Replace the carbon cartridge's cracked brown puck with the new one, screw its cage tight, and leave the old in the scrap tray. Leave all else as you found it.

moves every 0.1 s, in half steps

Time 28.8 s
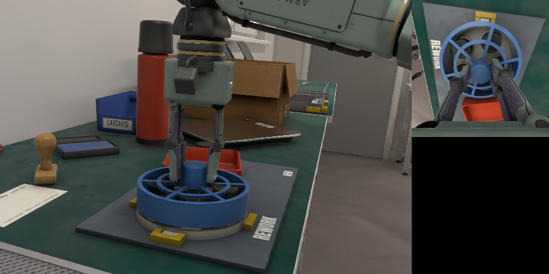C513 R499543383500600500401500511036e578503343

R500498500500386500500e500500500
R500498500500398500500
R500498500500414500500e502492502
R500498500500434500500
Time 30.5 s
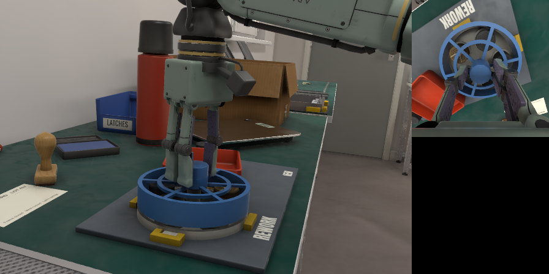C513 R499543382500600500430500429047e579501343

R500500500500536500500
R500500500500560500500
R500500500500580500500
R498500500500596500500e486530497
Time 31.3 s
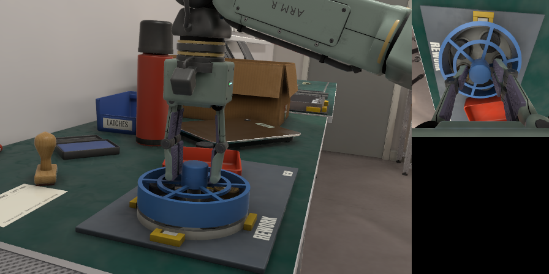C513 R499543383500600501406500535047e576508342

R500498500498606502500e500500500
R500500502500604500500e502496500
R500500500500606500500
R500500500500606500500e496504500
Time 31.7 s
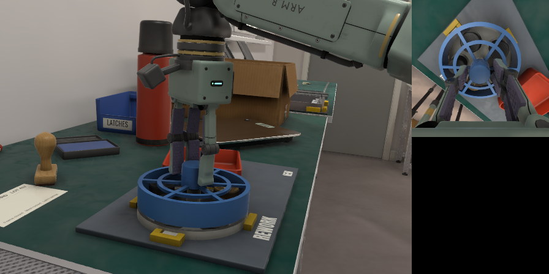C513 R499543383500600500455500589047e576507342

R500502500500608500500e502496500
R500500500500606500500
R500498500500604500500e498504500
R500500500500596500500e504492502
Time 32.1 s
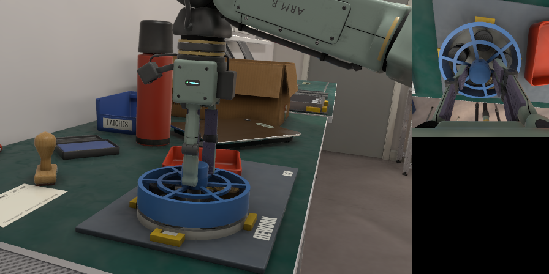C513 R499543383500600500529500596047e575508342

R500500500500582500500
R500500500500560500500
R500500500500538500500
R500500500500518500500
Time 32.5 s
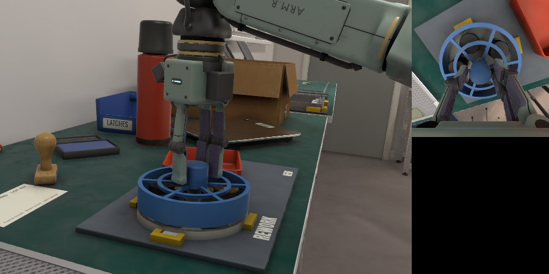C513 R499543383500600500567500574047e575508342

hold
hold
R500500500500498500460
R500500500500498500460
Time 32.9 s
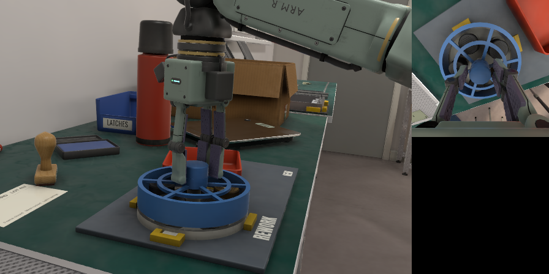C513 R499543383500600500570500571045e575508342

R500500500500500500460
R500500500500500500460
R500500500500500500463
hold
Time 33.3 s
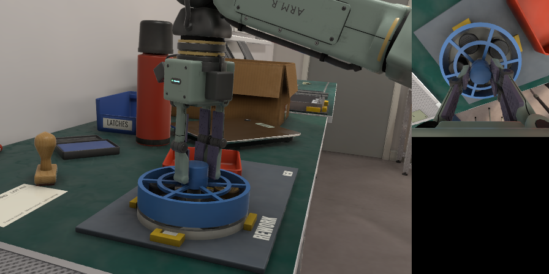C513 R499543383500600500570500571036e575508342

hold
hold
R500500500500498500500
R500498500500486500500
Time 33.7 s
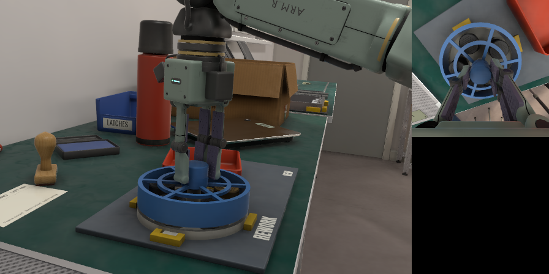C513 R499543383500600500570500572036e575508342

R500498500500468500500
R500498500500444500500
R500498500500426500500
R502498500500410500500
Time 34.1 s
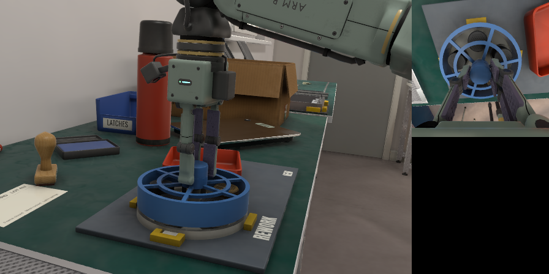C513 R499543383500600500533500594036e576506343

R502498500500400500500
R502498500500396500500e506482504
R500498500500396500500e500494502
R500498500500396500500
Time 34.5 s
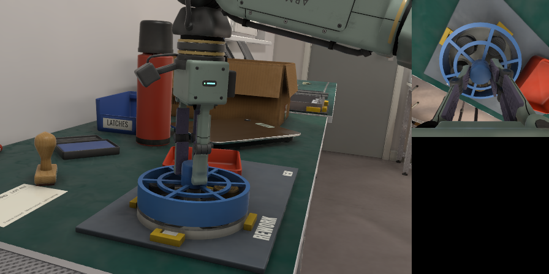C513 R499543382500600500469500595036e578502343

R500498500500396500500e498504500
R500498500500396500500
R500498500502398500500e500498500
R502498500500396500500e498506498
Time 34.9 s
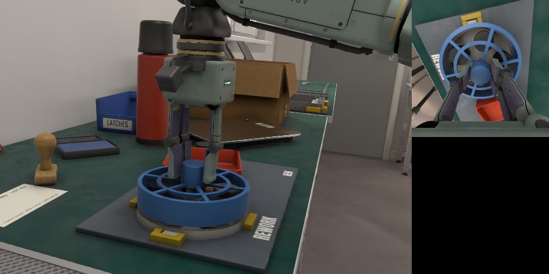C513 R499543382500600500409500541036e578502343

R500498502500396500500
R500498502500396500500e500496502
R500498502500398500500e500504498
R500498500502406500500
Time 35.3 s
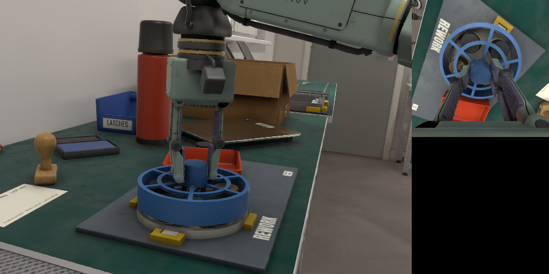C513 R499543382500600500405500469036e578502343

R500498500502420500500
R500496500500438500500e500498500
R500494500500454500500
R498494500500470500500
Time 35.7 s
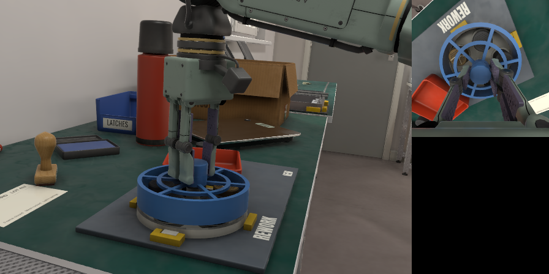C513 R499542382500600500423500436036e578502343

R500492500500480500500
R500492500500488502500
hold
hold
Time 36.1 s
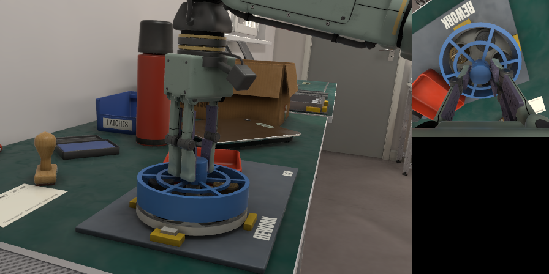C513 R499541382500600500430500429036e578500344

hold
R500504500
R500508502500500500511
R500508500
hold
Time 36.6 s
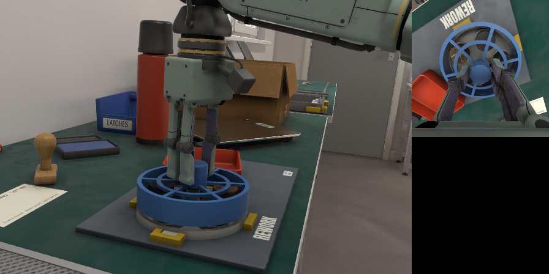C513 R499543383500600500430500429043e578501343

hold
R500500500500502500500
R500500502500516500500
R500500502500536500500
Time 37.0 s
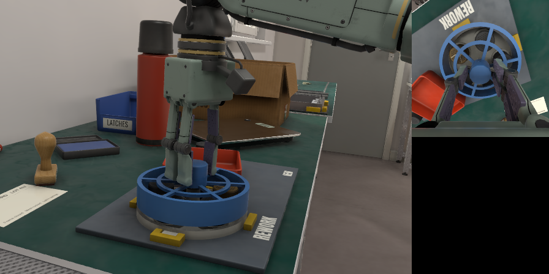C513 R499543382500600500427500432047e578501343

R500500500500560500500
R500500500500580500500
R500500500500594500500e488530495
R500500500500602500500
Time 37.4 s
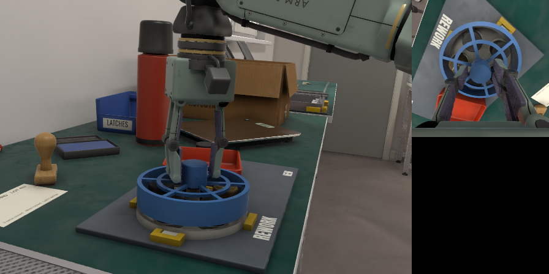C513 R499543383500600500405500470047e577505342

R500502498500604500500
R500500500500604500500e500496502
R500500500500606500500
R500498500498606500500e498500502
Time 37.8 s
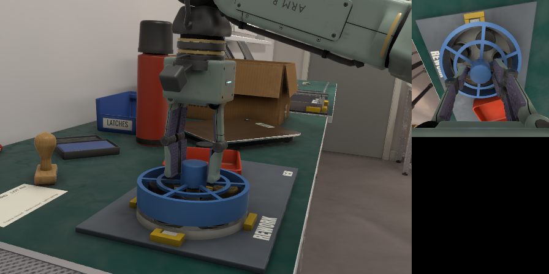C513 R499543383500600500410500543047e576507342

R500502500500606500500e498496502
R500500500500608500500
R500500500500604500500e496504500
R500502500500608500500e500494502
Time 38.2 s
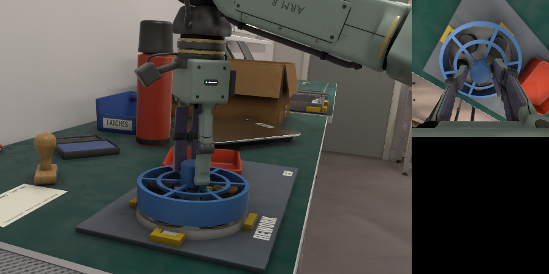C513 R499543382500600500473500596047e575508342

R500500500500606500500
R500498500500604500500
R500500500500594500500e502498500
R500500500500584500500e506486502
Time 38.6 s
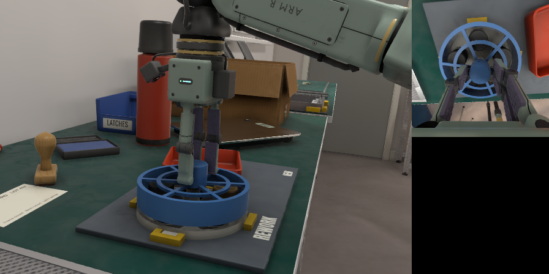C513 R499543383500600500538500593047e575508342

R500498500500560500500
R500500500500536500500
R500502500500518500500
hold
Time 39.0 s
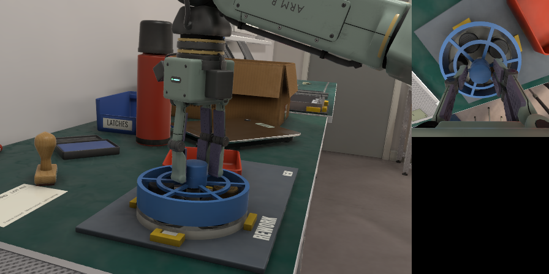C513 R499543382500600499570500571047e576507342

hold
R500500500500498500460
R500500500500500500460
R500500500500500500460
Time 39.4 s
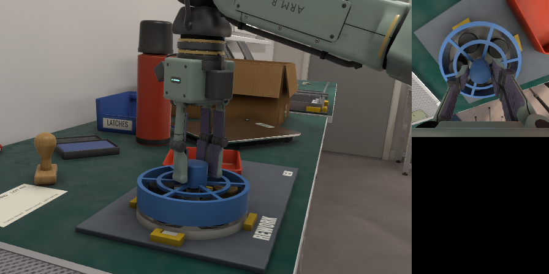C513 R499543382500600500570500571042e576508342

R500500500500500500460
R500500500500500500490
R500500500500500500490
R500500500500500500490
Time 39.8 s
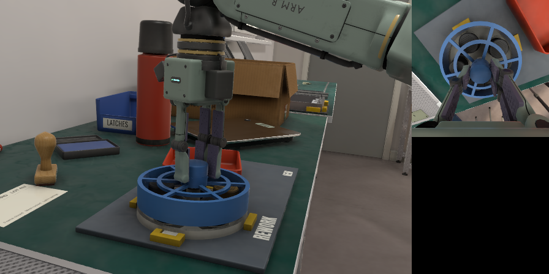C513 R499543382500600499571500571036e576508342

hold
R500500500500496500500
R500498500500484500500
R500498500500466500500
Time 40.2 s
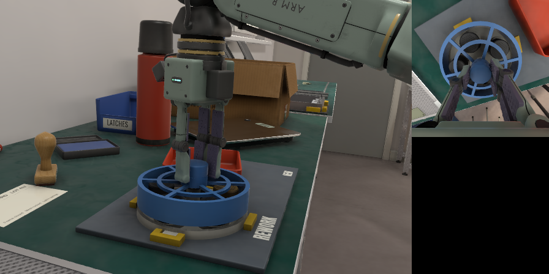C513 R499543382500600499565500576036e576507342

R500498500500444500500
R500498500500426500500
R500498500500410500500
R500498500500400500500
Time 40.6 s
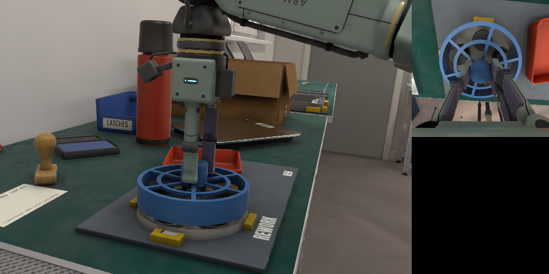C513 R499543383501600500514500599036e577504343

R500498500500398500500e504492502
R500498500500398500500e498502500
R500500500500396500500
R500500500500396500500e500502498
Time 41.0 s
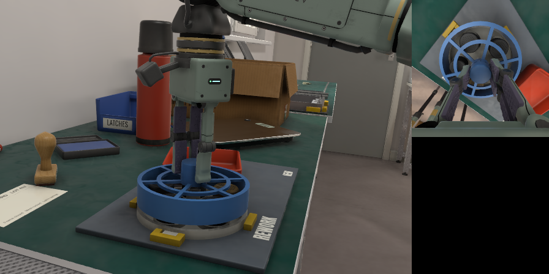C513 R499542383501600500444500583036e578502344

R500500500500394502500
R498500500500396500500e502498500
R500498500500394500500e498506500
R500500500500396500500
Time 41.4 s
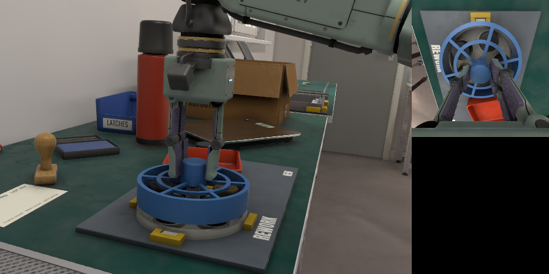C513 R499542383500600500402500522036e578502343

R500500500500398500500e500500500
R500498500500400500500e498504498
R500500500500408500500
R500500500500424500500e500498500
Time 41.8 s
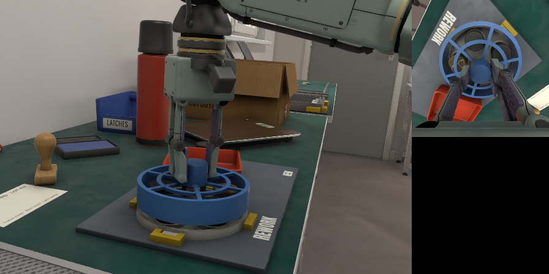C513 R499542382500600500411500455036e578502343

R500498500500440500500
R500498500500456500500
R500494500500470500500e498500502
R500492500500480500500e494510500
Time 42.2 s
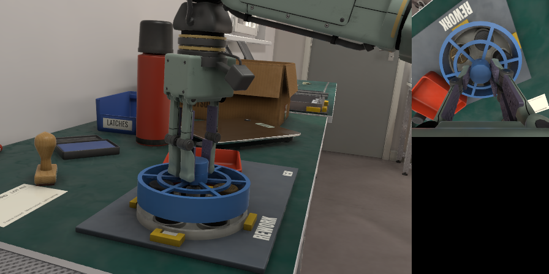C513 R499541382500600500428500431036e578501343

R500496500500490500500e494510498
R500498500500496500500
hold
hold
R500486500500504500500
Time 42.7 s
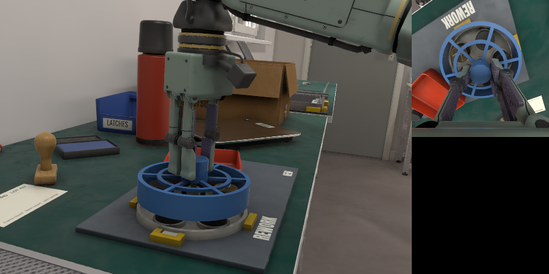C513 R499541383500600500430500429036e578502343

R500470502500508500500
R504452508500514500500e490494510
R511446517500520500500e490494510
R526454545500528500500e488500509
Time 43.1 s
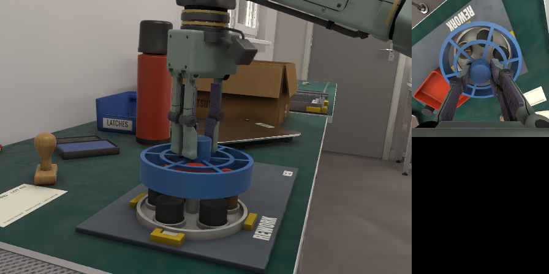C513 R500532384499600500423500436036e576501345

R542472574500532500500e488500509
R553488594500538498500e488500509
R557496601500540498500e486496511
R559500603500540498500e481496515
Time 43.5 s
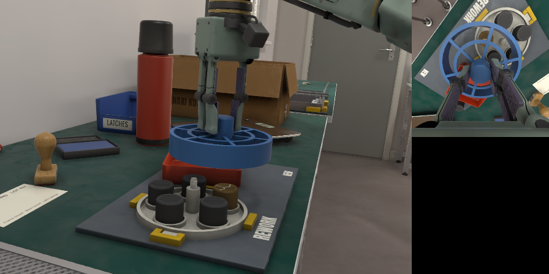C513 R508529399499600500411499454036e574500347

R559500603502540498500e477498519
R559500601502540498500e473498525
R559500603502540500500e467494532
R559500603500540500500e464492538
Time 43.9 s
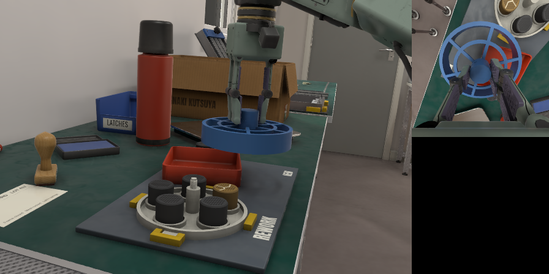C513 R522529422500600500401500484036e569499352

R561500605500540498500
R559502603500540498500
R557500601502540500500e471474553
R557500601502540500500e469474560
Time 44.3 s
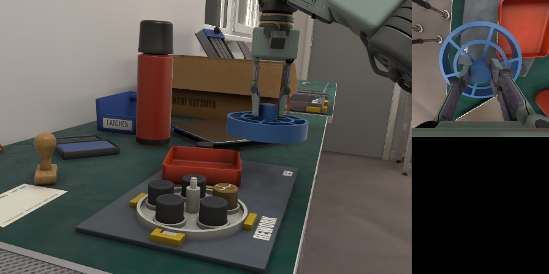C513 R533529441500600499401500510036e561496363

R559500603502540500500e463480570
R557510601502540498500e454498574
R555526595502540498500e448516577
R542554574502538500500e451532560
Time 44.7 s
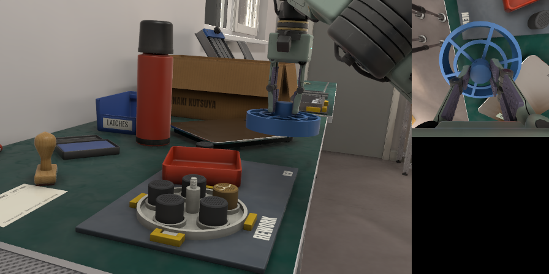C513 R546531465500600500409500541036e552494378

R528576551502536500500
R515578525502528500500
R506566510500520500500
R500546502500512500500
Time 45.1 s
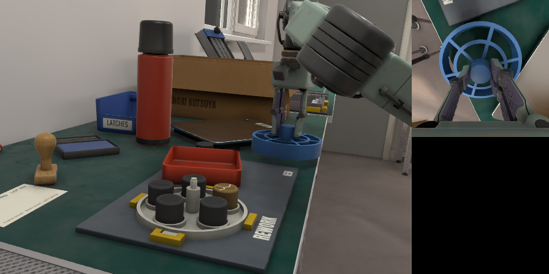C513 R550546472500600500420500559036e546501383

R500528500500506500500
R500512498
R500504498
hold
hold
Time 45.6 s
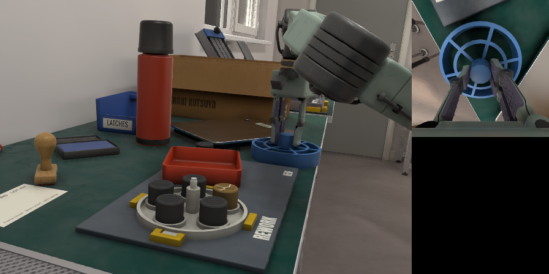C513 R550549472500600500421500562036e545503383

R500500500500500500515
R498498500
hold
R500498498
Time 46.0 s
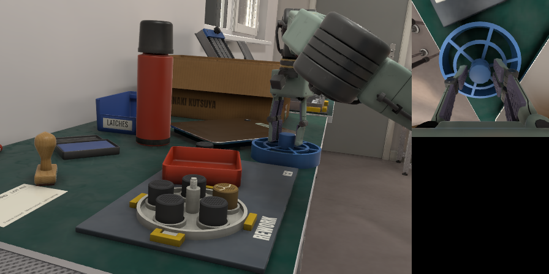C513 R550549472500600500421500562051e545503383

hold
hold
hold
R500486500
R500472500500502500500
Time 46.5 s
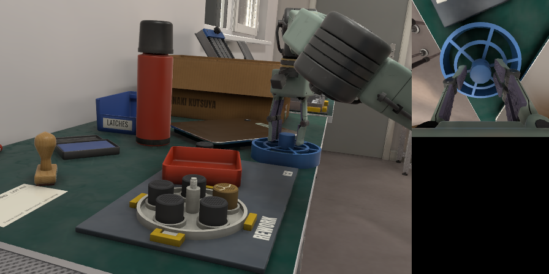C513 R550548471500600500421500562051e545503383

R498452496502508504500e506488500
R493440488502514508500e510488494
R484442465503520512500
R473456441503528514500
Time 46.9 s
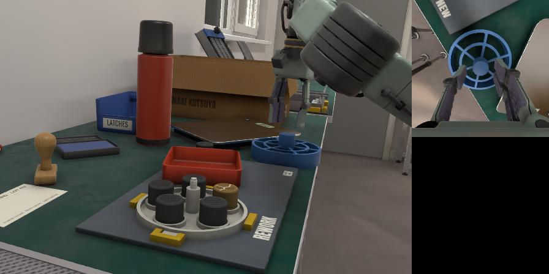C513 R549537468495600502427495569051e548500380

R464474424503532516500
R462490418503532518495e536526414
R462498416501532520500e558510405
R462500414501534520500e566510407
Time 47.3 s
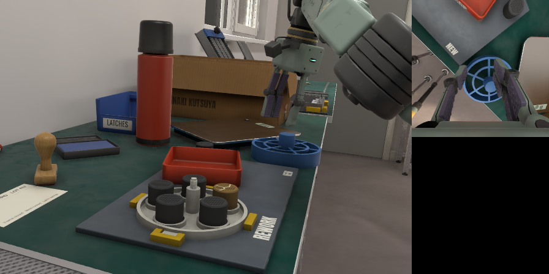C513 R541534452483598507446485583046e556504363

R464500418499532520500e570512415
R462500418497532520500e568522421
R462500414497532520500e576522424
R462500414495532520500e571534431
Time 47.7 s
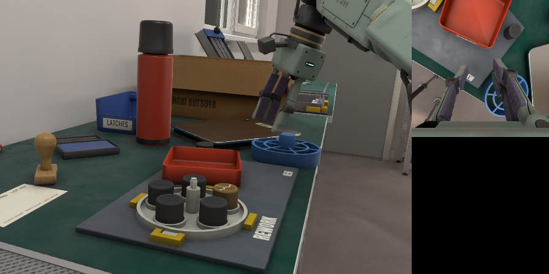C513 R533534434471595511470480593046e570509346

R462500416495532522500e561550441
R462500418495530522500e552564449
R462500416493530522500e550568456
R462500416491530522500e550566462
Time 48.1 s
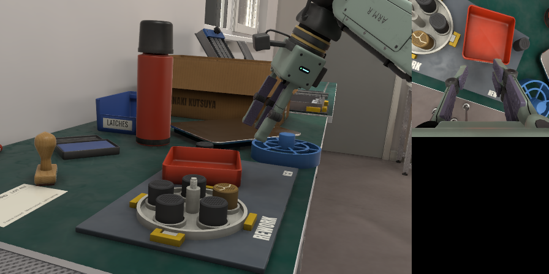C513 R525534416460590516495481598046e583521334

R464498418491528522500e548566468
R464498418489528523500
R462502416489528523500
R462506416489528525500
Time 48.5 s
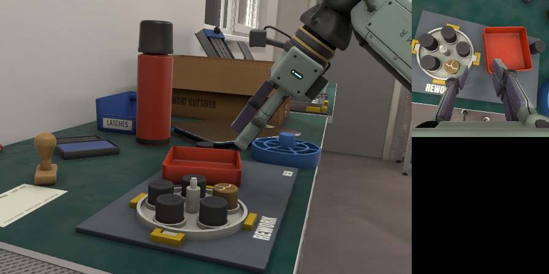C513 R518534399449584520518488598046e593535328

R468516427489524523500
R475524441489520521500
R484528465491514514500
R493524486494508508500
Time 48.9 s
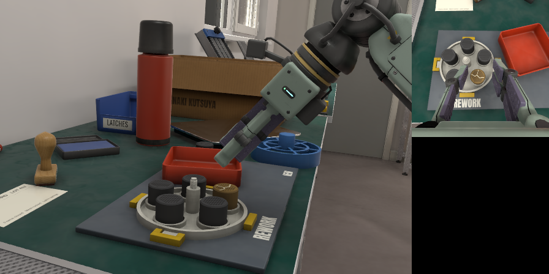C513 R512537387441578522532497595046e600548326

R498514498496504504500
hold
hold
R500500500500500500500
R500502498
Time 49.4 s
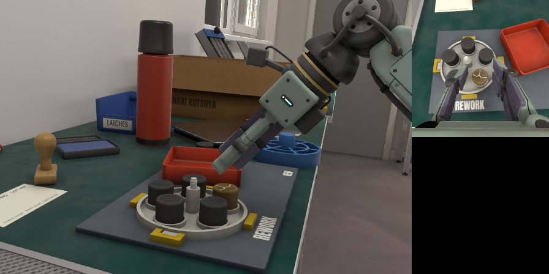C513 R512540386440577522535500594046e601550326

R500512498
R500524498
R500538500500498500500
R500542500
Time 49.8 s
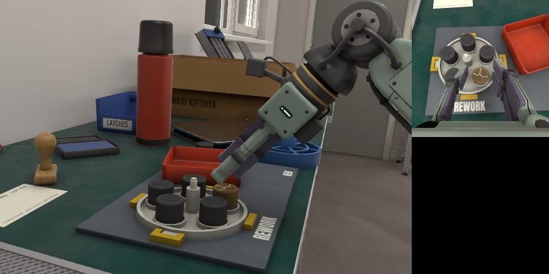C513 R512544386440577522535500594046e603554327

R500534500
R500524500
R500512500
hold
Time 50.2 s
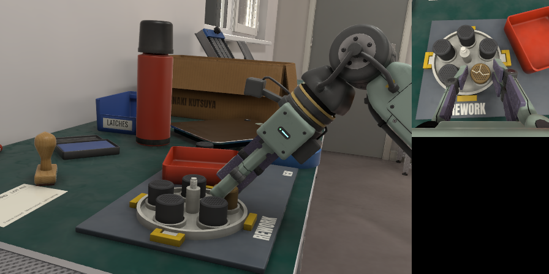C513 R512550386440577522534500594046e605558327

hold
R500500500500500500460
R500500500500500500460
R500500500500500500460
R500500500500500500460
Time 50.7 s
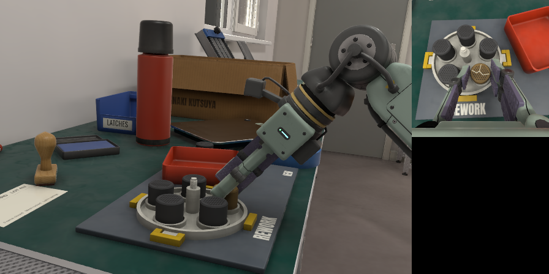C513 R512550386440577522534500594037e605558327

hold
hold
hold
hold
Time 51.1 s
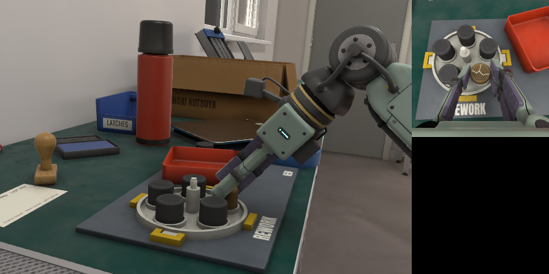C513 R512550386440577522534500594036e605558327

hold
hold
R500488500
R500474500
R500454502
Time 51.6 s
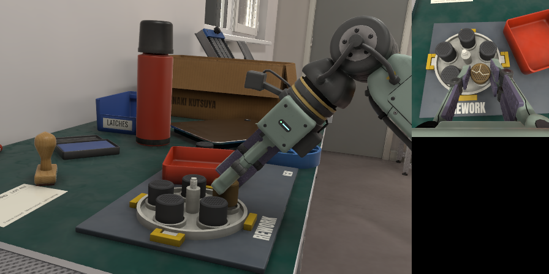C513 R512546386440577522534500594036e604556327

R498442510500498500500
R494442534502494500500
R489452561500492500500
R484472587500492500500
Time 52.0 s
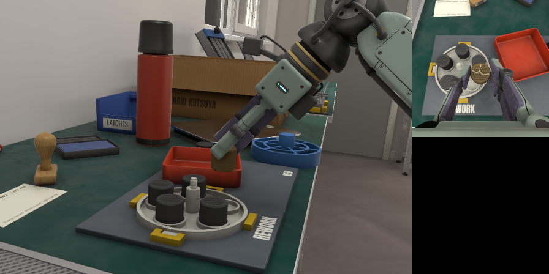C513 R510535394439577519530500595036e596544327

R483488601500492500500
R481498605500492500500
R481500603500492502500
R485506595502492502500
